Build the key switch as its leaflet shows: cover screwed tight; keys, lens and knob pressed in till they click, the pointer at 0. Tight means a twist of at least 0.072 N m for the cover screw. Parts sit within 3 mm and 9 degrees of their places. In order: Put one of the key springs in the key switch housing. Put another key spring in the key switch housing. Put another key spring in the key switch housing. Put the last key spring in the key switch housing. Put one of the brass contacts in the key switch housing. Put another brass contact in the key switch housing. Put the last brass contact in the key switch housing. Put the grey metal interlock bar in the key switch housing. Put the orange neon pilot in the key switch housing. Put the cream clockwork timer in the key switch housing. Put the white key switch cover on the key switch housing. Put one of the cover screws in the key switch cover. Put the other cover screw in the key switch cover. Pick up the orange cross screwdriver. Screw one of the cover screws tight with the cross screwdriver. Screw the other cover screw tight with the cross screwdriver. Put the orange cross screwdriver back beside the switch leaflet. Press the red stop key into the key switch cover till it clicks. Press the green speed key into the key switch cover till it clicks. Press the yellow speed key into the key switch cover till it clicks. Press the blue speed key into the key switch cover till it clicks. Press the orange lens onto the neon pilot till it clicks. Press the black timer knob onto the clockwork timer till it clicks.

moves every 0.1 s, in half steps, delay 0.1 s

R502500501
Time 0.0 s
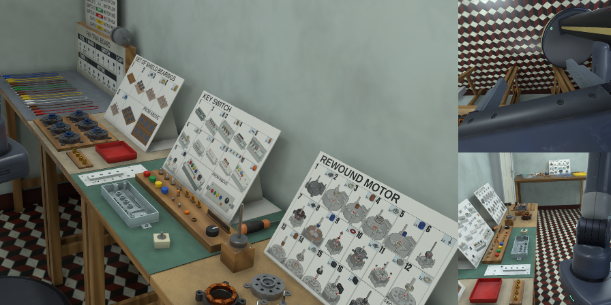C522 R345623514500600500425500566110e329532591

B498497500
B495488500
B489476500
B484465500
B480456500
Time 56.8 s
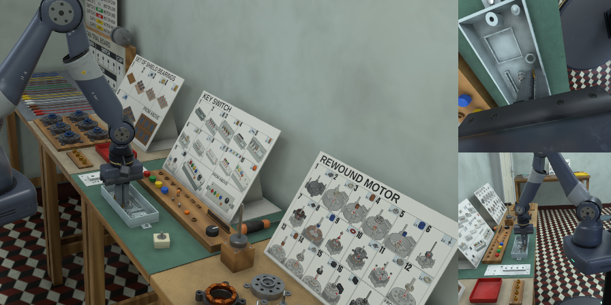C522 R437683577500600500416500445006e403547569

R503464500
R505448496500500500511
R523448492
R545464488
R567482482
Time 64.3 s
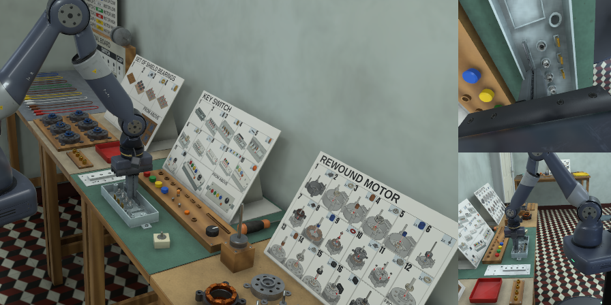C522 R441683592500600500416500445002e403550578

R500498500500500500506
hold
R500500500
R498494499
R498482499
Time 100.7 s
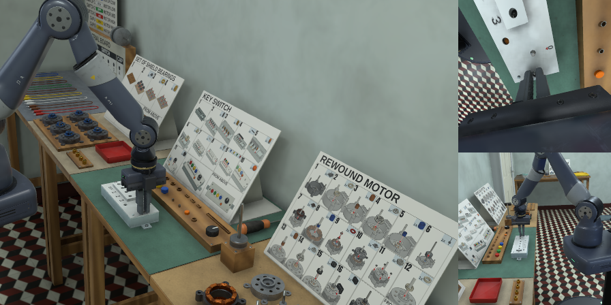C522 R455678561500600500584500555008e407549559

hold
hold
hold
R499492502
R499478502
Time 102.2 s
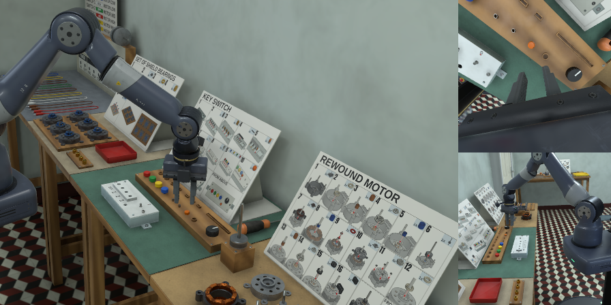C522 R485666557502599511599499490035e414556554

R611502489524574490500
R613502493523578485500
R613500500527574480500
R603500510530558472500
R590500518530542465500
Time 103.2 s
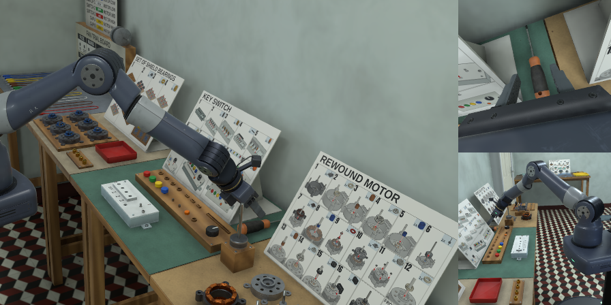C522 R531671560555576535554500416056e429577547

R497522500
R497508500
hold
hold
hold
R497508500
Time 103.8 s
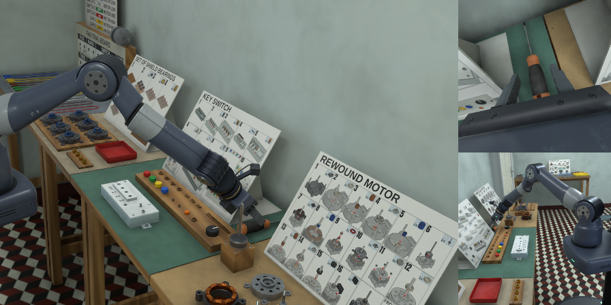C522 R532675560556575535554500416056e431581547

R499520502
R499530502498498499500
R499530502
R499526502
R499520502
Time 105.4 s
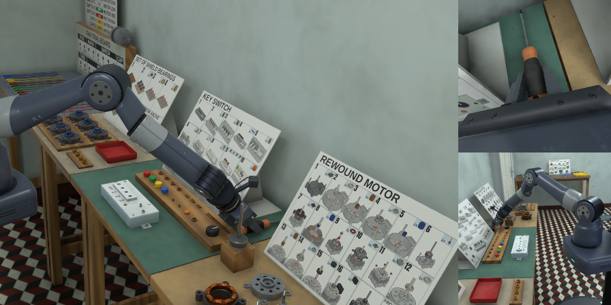C522 R532684561556574536554499416033e434587547

R497470500
R497448500
R494434498
R479442488500498500500
R460464474500496500500
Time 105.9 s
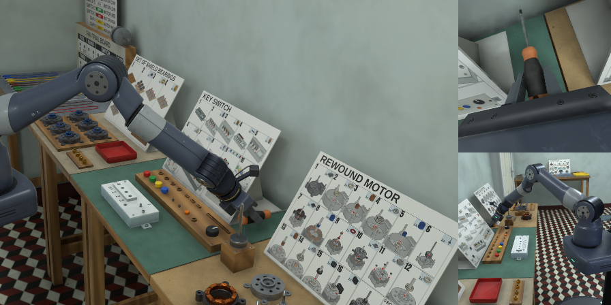C522 R531675561556574536554499416033e431580547

R437484457500492500500
R420492447500490500500
R410496443502490501500
R406498443502488501500
R405500444500484500500
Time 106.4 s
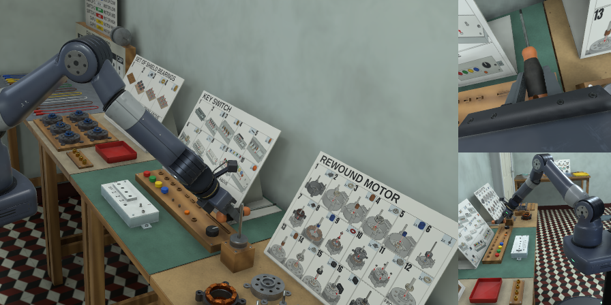C522 R514670549554574540560499420033e422568540

R402500447500482500500
R399498452502478501500
R398498457502476501500
R395500457500472500500
R395502462500470500500
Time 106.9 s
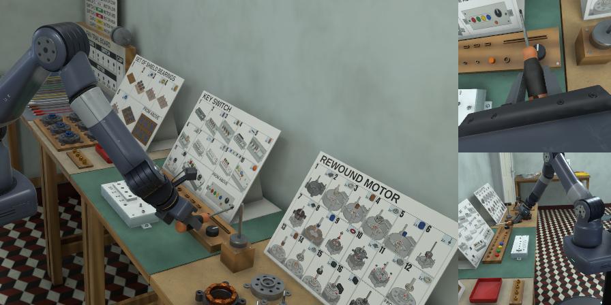C522 R487670535546574549573500432033e412560528

R400510468500470500500
R410522475500470500500
R436540484499478502500
R461554489500486503500
R483548496
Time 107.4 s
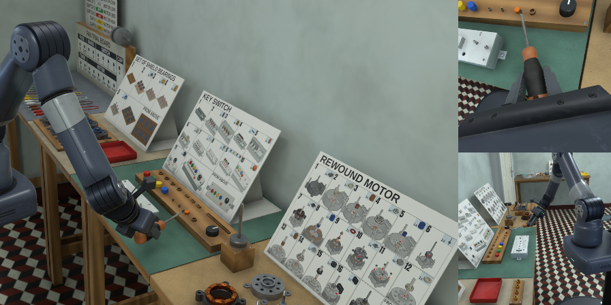C522 R463675527532574559588499452033e406560518

R494534498500498500500
R497516500
hold
R499498502
hold
hold
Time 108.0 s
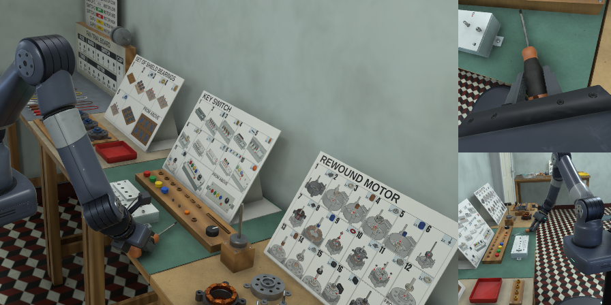C522 R461683527530574560589500455033e409565515

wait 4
R498502503
R498506503
R499508502
R499506502500500500517
hold
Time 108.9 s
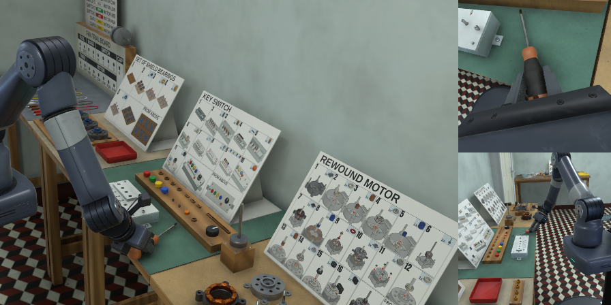C522 R461684527530574560589500455033e410566515

R499500502
hold
hold
R499498502505500496500
R500496503512500494500
R500494503520500490500
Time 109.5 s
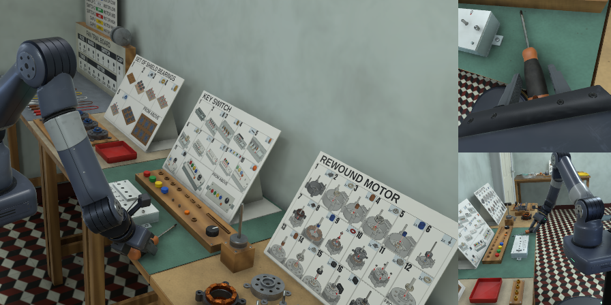C522 R461684527531573561589500455050e410566514

R502492504530500485500
R502492504538500481500
R503494507543500477500
R503494507546500476500
R502496504546500476500
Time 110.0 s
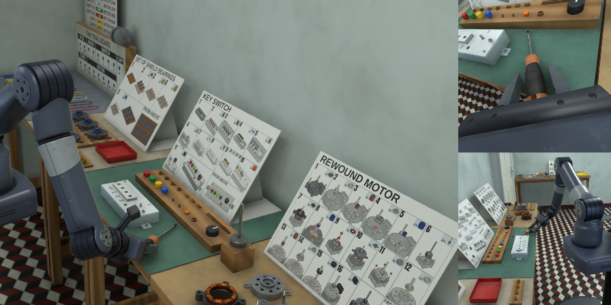C522 R461683528540547579589500455050e411578504

R500496503542500479500
R500496503537500482500
R500496503526500487500
R499498502515500493500
R499498502507500497500
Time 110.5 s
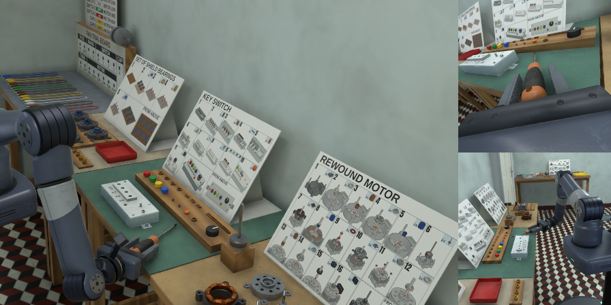C522 R462682529544509589590500455050e414597496

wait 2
R499500502
hold
R496506502500502500500
R496510502498502499460
R496508502498500499460
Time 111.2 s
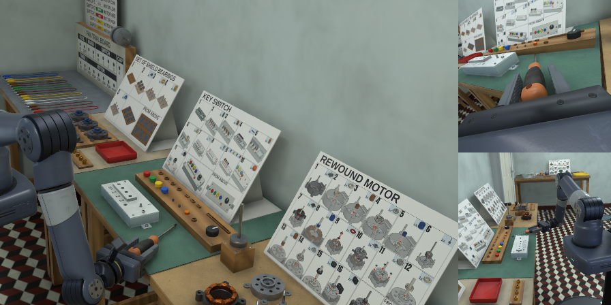C522 R461683529545506589589500455050e414599496

R499502502500500500460
R499500502500500500463
hold
hold
R499496502
R499486502
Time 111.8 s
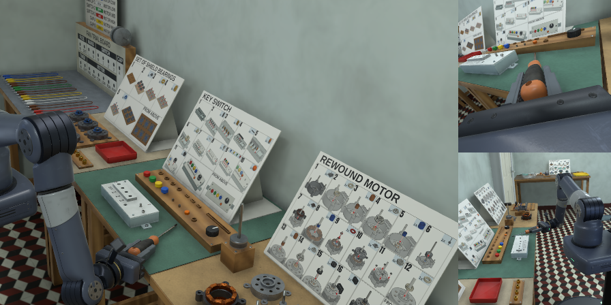C522 R461683529545506589589499455033e414600496

R499470502
R494446498492496501500
R489424495481490506500
R480412490466482510500
R472410487455476512500
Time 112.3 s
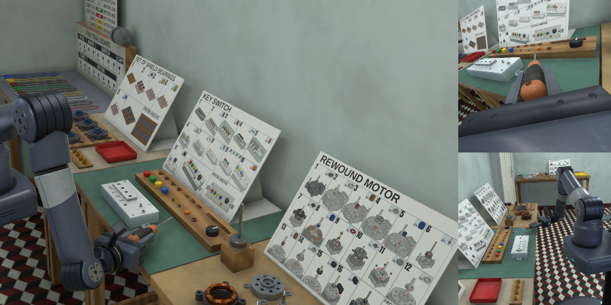C522 R460672528542513590591499458033e411586498

R469410485449474513500
R469414488448472514500
R470426498450472516500
R471434509448470514500
R472446522455454505500
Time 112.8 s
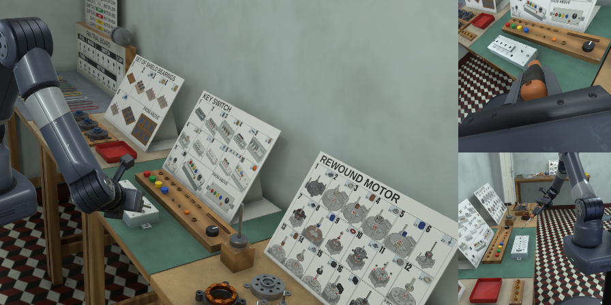C522 R452649525516558580598497482033e398554516

R472454532466436496500
R474462543473422490500
R476470551477414488500
R477480560477410488500
R480486562478412487500
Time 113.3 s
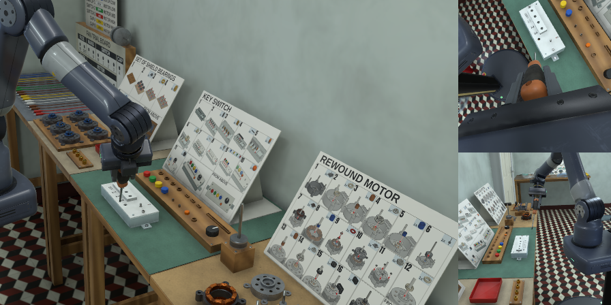C522 R445638534479582553590495543033e394543535

R485490558481422489500
R490492549484436491500
R487494545493444490500
R485496546500444486500
R482494553504434481500
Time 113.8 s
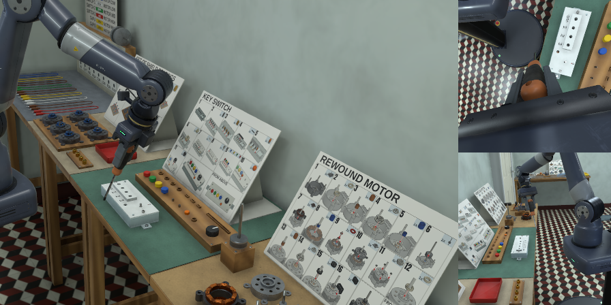C522 R441635549463591517541500591033e391539550

R480492562503422475500
R480492569504414473500
R481492572504412473500
R483492569505418476500
R482492566505422479500
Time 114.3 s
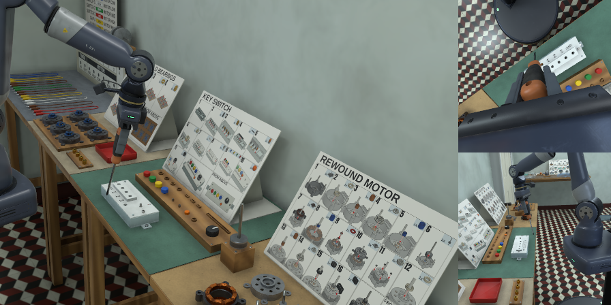C522 R437634567480598497467496594033e376533560

R482494563507422487500
R482494563507422493500
R484492564510418497500
R480492569508412499500
R478494573508410499500
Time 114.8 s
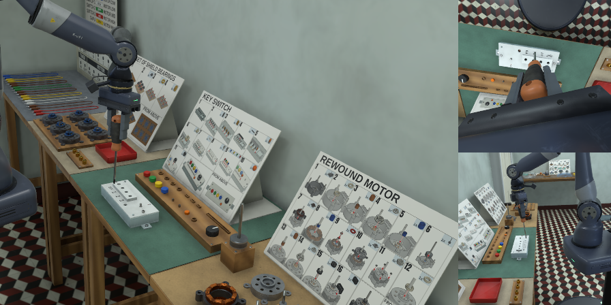C522 R432632585496600494410499545033e366530563

R479496571510412497500
R484510557508426499500
R487524542507446500500
R494530523504472501500
R499528509503490500500
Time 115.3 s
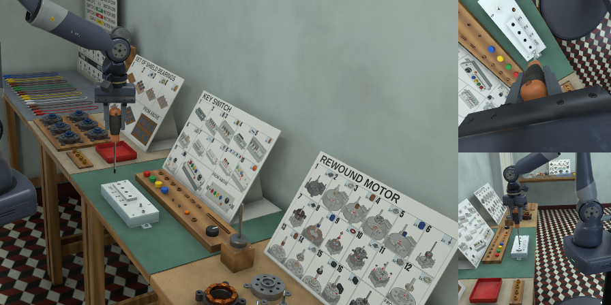C522 R427634602500600499404499474033e365531566

R500518500
R500504497500500500500
hold
hold
hold
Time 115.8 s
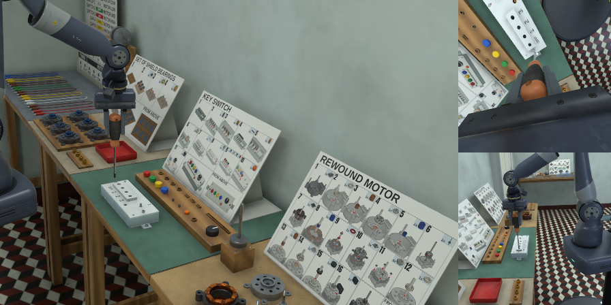C522 R427638603500600500405500469033e367531567

hold
hold
R501500498
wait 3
R501508498498500499500
R502518497
R501518498
R501514498501504498500
R500508500501526498500
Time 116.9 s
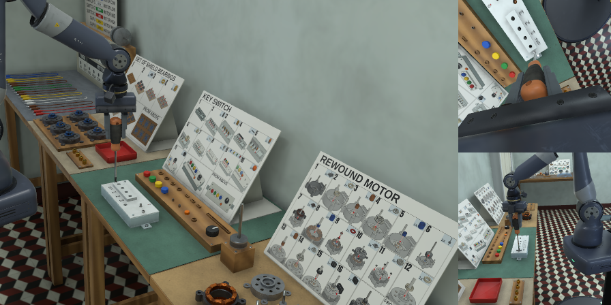C522 R428641603500600499405500469033e369532568

R500504497500554500500
R500504497500582500500
R500504497500600500500
R500504497500608500500
R498504499500610500500
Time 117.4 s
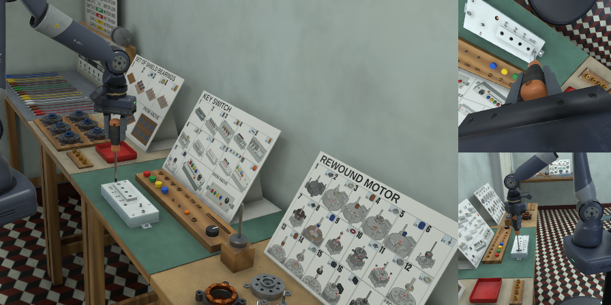C522 R428642602501600500403500526033e369532568

R498504499500608500500
R498504499500608500500
R498504499500610500500
R498504499500612500500
R498504499500608500500
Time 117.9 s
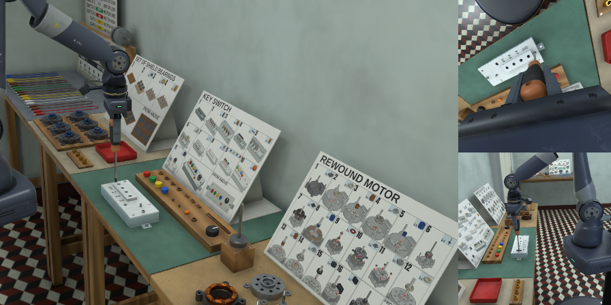C522 R427642602501600500472500596033e369532568

R498504499500610500500
R498504499500610500500
R498504499500608500500
R498504499500610500500
R498504499500612500500
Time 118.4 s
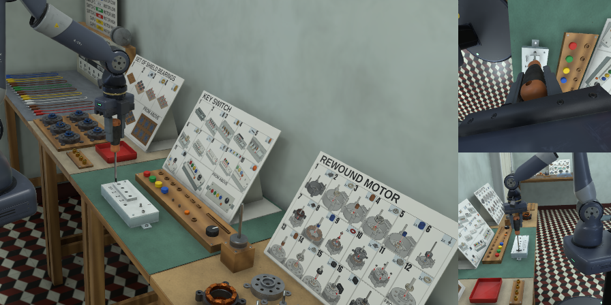C522 R427642602500600500567500574033e369532568

R500504500501610498500
R500504500500610500500
R500504500500610500500
R500504500501608498500
R500504500501592498500
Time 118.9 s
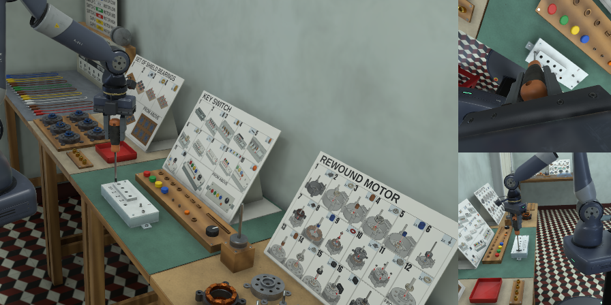C522 R427642603500600500598500480033e369532568

R500504500500570500500
R500504500500540500500
hold
hold
R500498500
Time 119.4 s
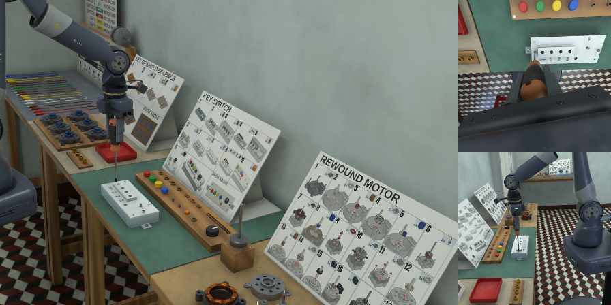C522 R427642603500600500575500433033e369532568

R500490500500496500500
R498488499500472500500
R498494499500444500500
R498498499500418500500
R501500498500398500500
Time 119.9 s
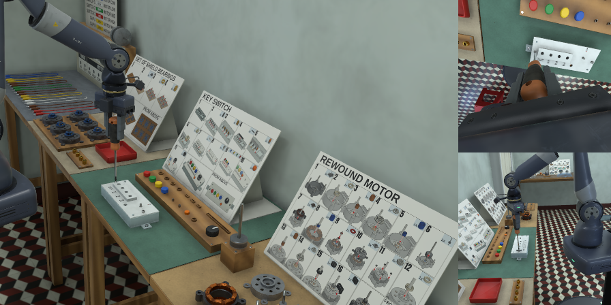C522 R427640603500600500591500458033e368531568

R500500497500392500500
R500500497500390500500
R501498498500388500500
R501498498500390500500
R501500498500390500500
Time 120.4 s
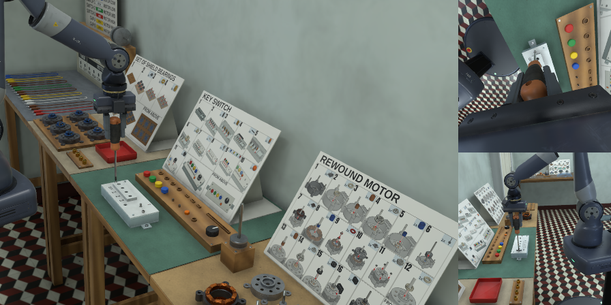C522 R427640602500600500582500557033e368531568

R500500497500388500500
R501500498500390500500
R500498500500390500500
R500498500500390500500
R501498498500390500500
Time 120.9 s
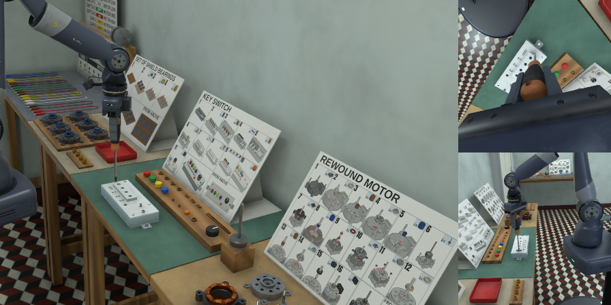C522 R427640602501600500492500600033e368531568

R501500498500388500500
R500500500500390500500
R500500500498388499500
R500498500498390499500
R500498500500388500500
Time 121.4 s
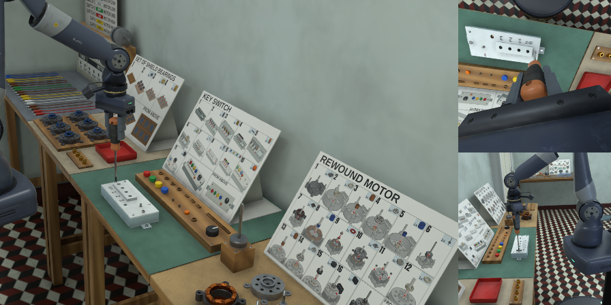C522 R428640602501600500409501542033e369531568

R500498500500388500500
R500500500500390500500
R500500500500394500500
R500500500500408500500
R500502500500428500500
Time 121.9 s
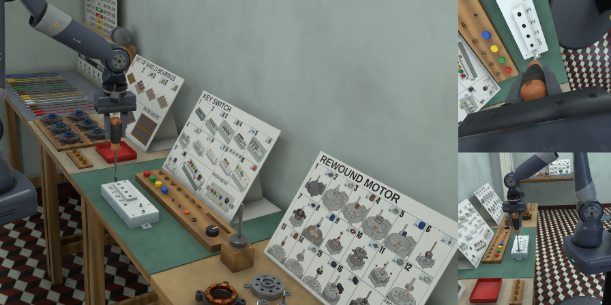C522 R428640603501600500416500445033e369531568

R500506500500458500500
R498510499500490500500
R498508499500526500500
R500506497500558500500
R500506497500584500500
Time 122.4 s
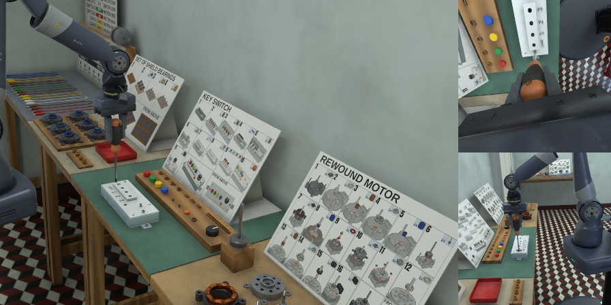C522 R428642603501600500423500436033e369532569

R500506497500602500500
R500506497500612500500
R500506497500612500500
R500506497500614500500
R500506497500612500500
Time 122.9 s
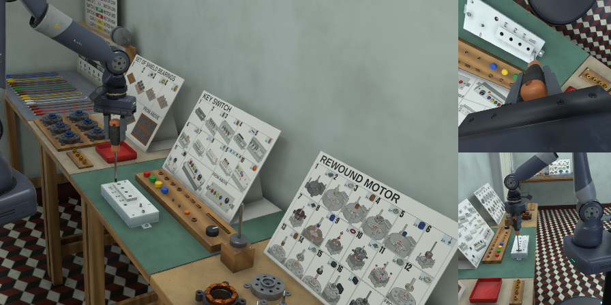C522 R428642602501600500404501527033e369532568

R500506497500614500500
R498506499500612500500
R498506499500612500500
R498506499500614500500
R498506499500614500500
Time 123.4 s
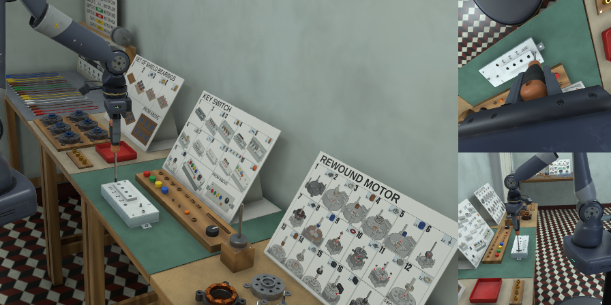C522 R427642602501600500476500597033e369532568

R498506499500612500500
R498506499500612500500
R498506499500614500500
R498506499500614500500
R500506500500612500500
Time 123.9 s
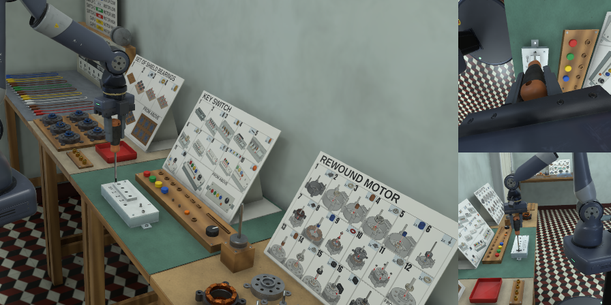C522 R427642602500600500573500569033e369532568

R500506500500612500500
R500506500501612498500
R498506499501612498500
R500506500501610498500
R500506500500594500500
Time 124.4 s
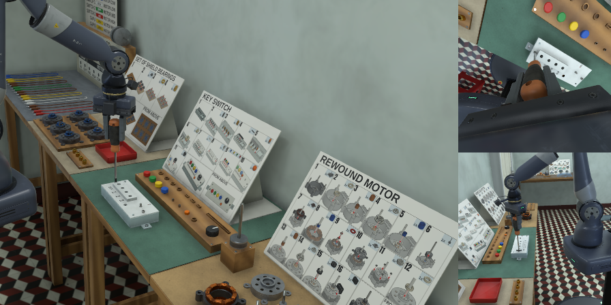C522 R427642603501600500596500472033e369532568

R500506500500574500500
R500506500500542500500
R500506500500516500500
hold
hold
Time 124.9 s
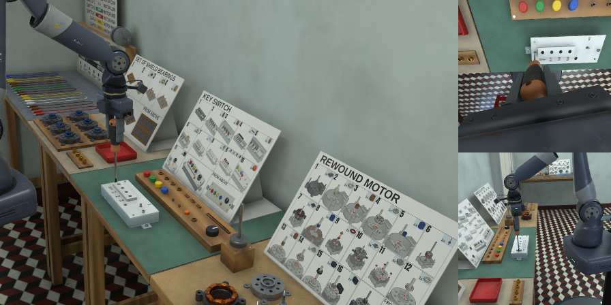C522 R427642603500600500574500433033e369532569

R498498499
R498492499501496498500
R498490499500472500500
R501492498500444500500
R501498498500418500500
R500498497500398500500
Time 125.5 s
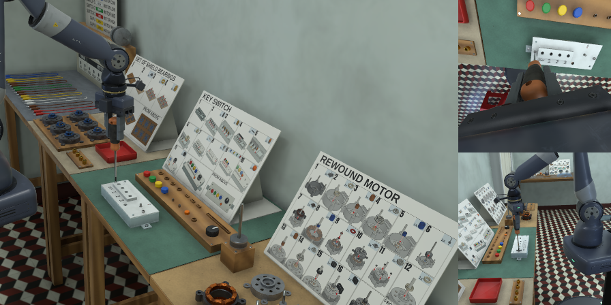C522 R427640603501600500587499451033e368531568

R500500497500392500500
R500500497500392500500
R501500498500388500500
R501498498500388500500
R500498500500390500500
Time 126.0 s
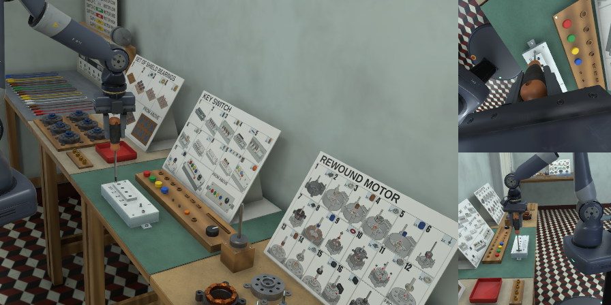C522 R427641602501600500588499547033e368531568

R500498500500388500500
R501500498500390500500
R501500498498390499500
R501500498498388499500
R500498500500388500500
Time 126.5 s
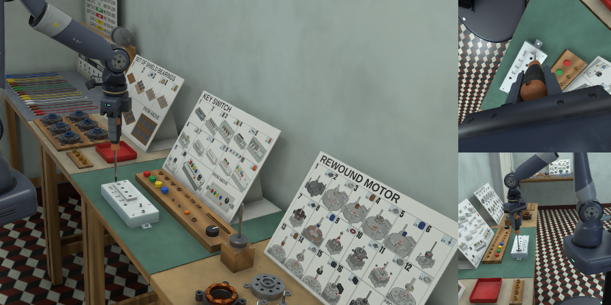C522 R427640602501600500503500600033e369531568

R500498500499388502500
R500500500500392500500
R500500500500388500500
R501498498500390500500
R500498500500388500500
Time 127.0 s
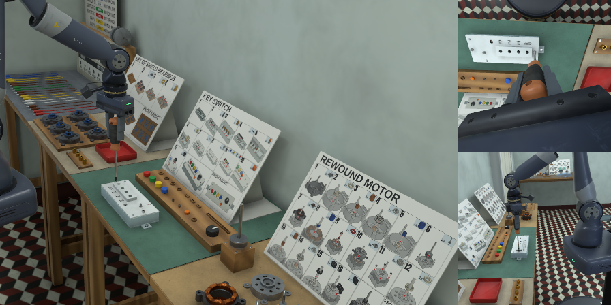C522 R427641602501600500415501552033e369531568

R500500500500388500500
R500500500500388500500
R500498500500392500500
R500500500500408500500
R500502500500430500500
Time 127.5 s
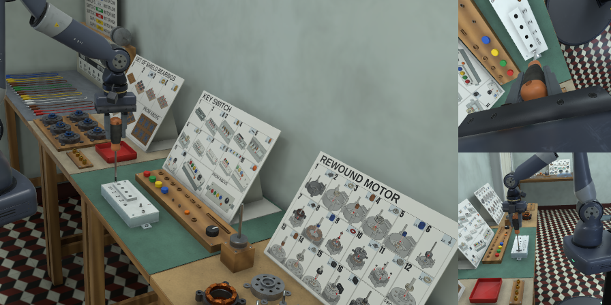C522 R428640603500600500412500452033e369532568

R498506499500460500500
R498510499501490498500
R500508500501526498500
R501504498500556500500
R501504498500584500500
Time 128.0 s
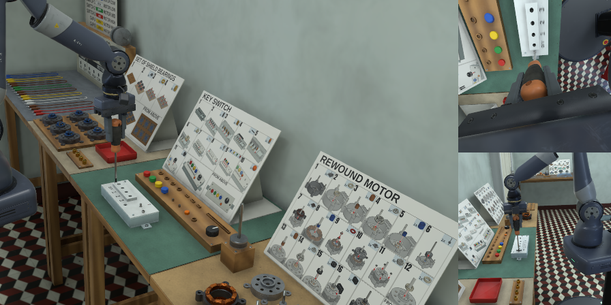C522 R427642603501600500427501432033e369532569

R500504497500602500500
R500504497500610500500
R500504497500612500500
R500504497500614500500
R500504497500614500500
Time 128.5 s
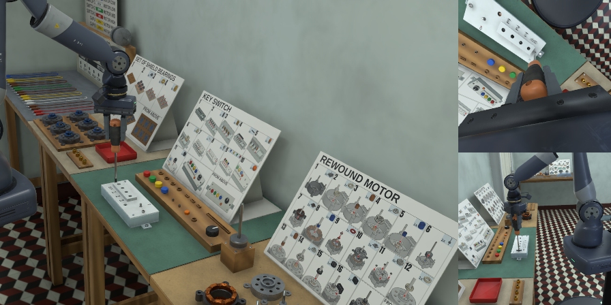C522 R428642603501600500401501517033e370532569

R500504497500614500500
R500504497500614500500
R498504499500614500500
R498504499500614500500
R498504499500614500500
